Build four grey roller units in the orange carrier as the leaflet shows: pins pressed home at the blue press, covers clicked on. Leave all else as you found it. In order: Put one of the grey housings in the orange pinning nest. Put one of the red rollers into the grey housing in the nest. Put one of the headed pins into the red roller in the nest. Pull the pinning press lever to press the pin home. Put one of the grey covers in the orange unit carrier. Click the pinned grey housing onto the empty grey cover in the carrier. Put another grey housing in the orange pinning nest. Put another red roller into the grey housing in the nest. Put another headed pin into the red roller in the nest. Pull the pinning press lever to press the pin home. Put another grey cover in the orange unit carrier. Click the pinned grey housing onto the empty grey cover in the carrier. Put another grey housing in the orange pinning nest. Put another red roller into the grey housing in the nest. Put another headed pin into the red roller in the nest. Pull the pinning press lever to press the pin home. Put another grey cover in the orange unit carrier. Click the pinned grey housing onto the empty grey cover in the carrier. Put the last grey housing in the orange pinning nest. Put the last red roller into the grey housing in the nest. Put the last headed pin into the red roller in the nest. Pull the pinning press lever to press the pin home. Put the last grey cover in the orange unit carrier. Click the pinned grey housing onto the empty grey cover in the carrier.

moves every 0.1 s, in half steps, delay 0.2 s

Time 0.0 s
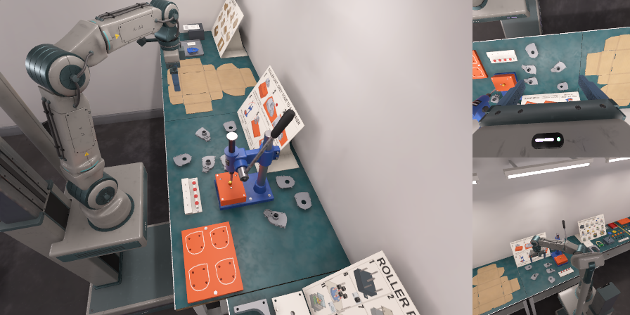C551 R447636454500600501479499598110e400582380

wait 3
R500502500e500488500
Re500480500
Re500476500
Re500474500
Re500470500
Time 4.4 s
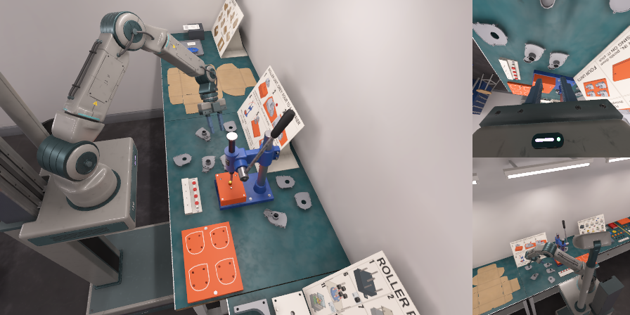C551 R486692441520581444588511546036e421583432

R530566458496524488500
R515540465500508496500
R505516481
hold
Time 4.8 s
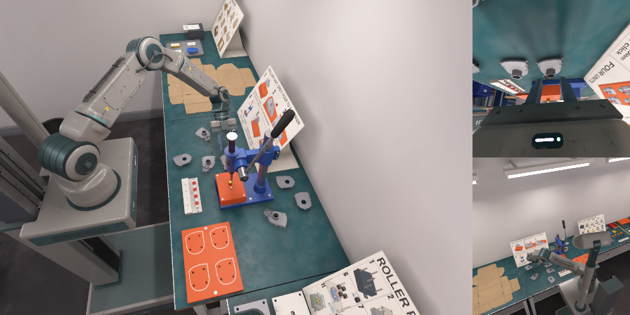C551 R494708433514575436597501523036e430603440

hold
hold
hold
R502516482
R505532463500500500496
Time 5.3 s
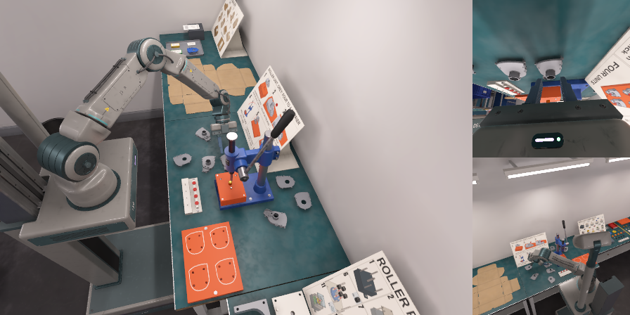C551 R494711431515576436597500522036e431604440

R506534460
R505526468
R502514482
hold
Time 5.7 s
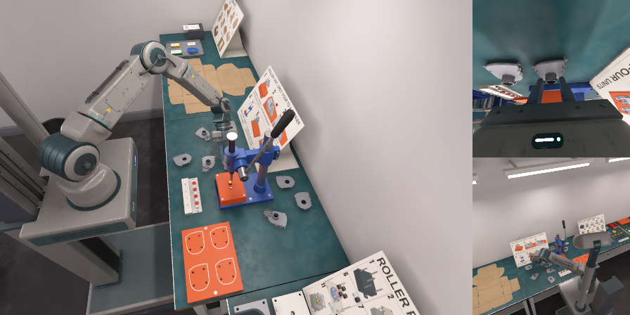C551 R495716424515576436597500522032e432606439

hold
R500500500500500500468
hold
hold
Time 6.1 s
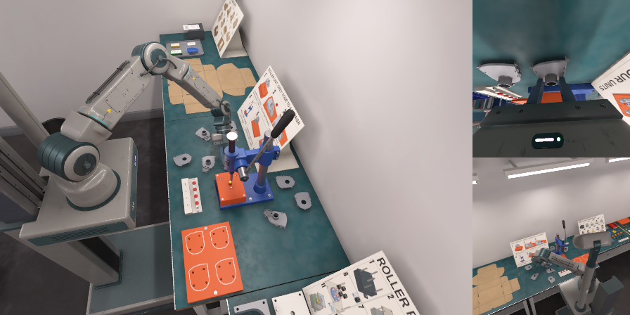C551 R496718423515576436597500522031e433607439

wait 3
R498476510
R496448516
R492422499502500501500
R489412472501502503500
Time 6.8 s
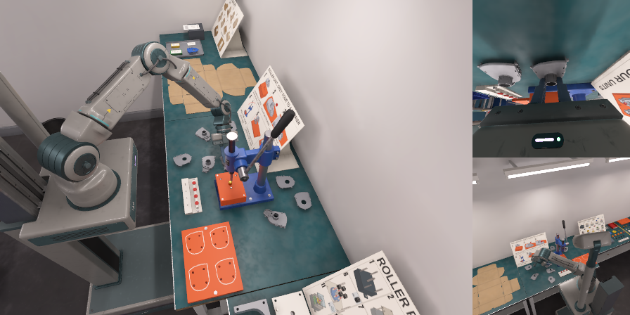C551 R496716424515576436597500522021e433606439

R492414440
R498428414498502499500
R501452400
R505476401498502499500
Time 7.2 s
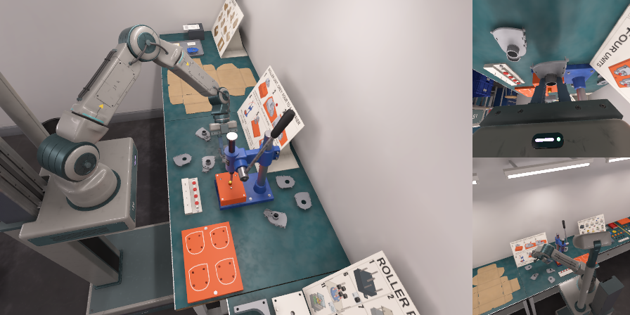C551 R494698418514576437598501522021e429591434

R508496422
R508508450
R505510476
hold
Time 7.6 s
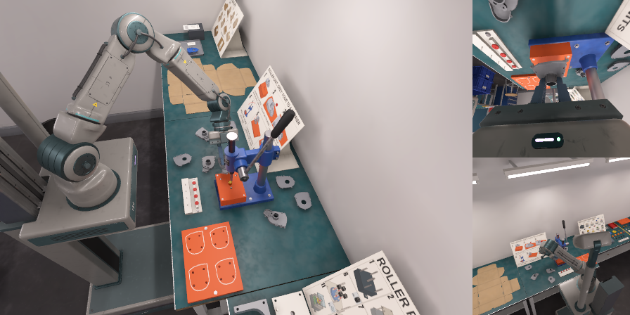C551 R495692399514576436598500521021e429582428

hold
hold
hold
R504512482
R511522466
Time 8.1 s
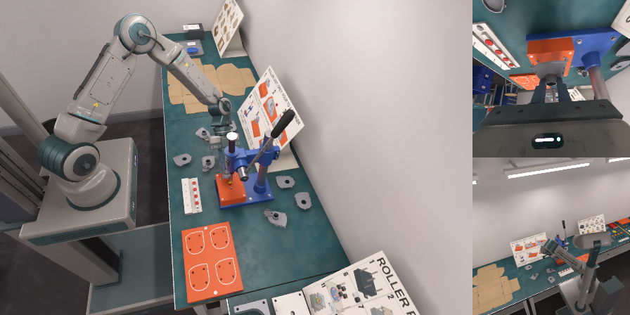C551 R496693396514576436598500521021e430583427

R513520454
R510514455
R506520466
R505528481
